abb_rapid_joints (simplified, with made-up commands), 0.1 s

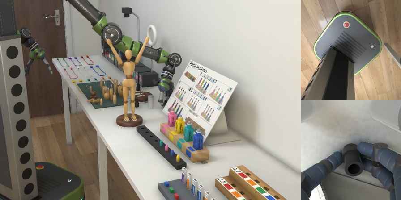R joints 48 37 35 -25 -98 -43, 410 -640 21, 7 0 -100, 100 -5 7, 16, tips 0 -17 145, 12 16 146, -12 16 146. L joints -2 -43 132 34 -67 119, 236 159 102, 0 0 -100, 57 -82 0, 126, tips 0 75 145, 12 -74 147, -12 -74 147. Torso joints 687. Base. Camera -1109 -1604 697, 77 54 -34, 58 -82 1
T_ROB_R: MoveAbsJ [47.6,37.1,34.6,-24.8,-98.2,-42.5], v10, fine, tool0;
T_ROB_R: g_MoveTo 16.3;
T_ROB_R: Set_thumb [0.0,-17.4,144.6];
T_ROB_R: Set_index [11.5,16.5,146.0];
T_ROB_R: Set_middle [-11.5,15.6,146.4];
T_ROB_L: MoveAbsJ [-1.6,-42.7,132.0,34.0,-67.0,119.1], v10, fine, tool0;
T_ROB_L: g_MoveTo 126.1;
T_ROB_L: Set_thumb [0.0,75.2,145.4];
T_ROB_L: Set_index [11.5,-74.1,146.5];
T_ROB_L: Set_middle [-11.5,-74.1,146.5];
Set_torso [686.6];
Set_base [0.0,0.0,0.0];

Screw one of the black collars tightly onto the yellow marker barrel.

T_ROB_R: MoveAbsJ [47.6,37.0,35.2,-24.8,-98.6,-42.7], v30, fine, tool0;
T_ROB_R: g_MoveTo 1.4;
T_ROB_R: Set_thumb [0.0,-9.6,142.1];
T_ROB_R: Set_index [11.5,9.4,143.9];
T_ROB_R: Set_middle [-11.5,9.5,144.6];
